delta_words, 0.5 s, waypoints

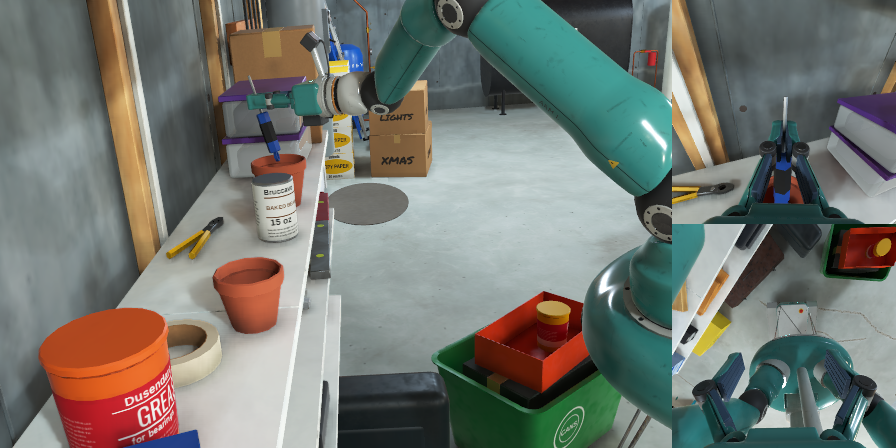R 255 95 972, 0 100 0, 73 0 68, 96. L -152 164 1131, -93 5 37, 37 0 93, 3. Camera 1257, -2 34 94, 100 7 0

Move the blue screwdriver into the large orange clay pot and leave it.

R right 0 L right 1 down 63 away 1 tipnear 1 cw 1 tipright 1 close 3
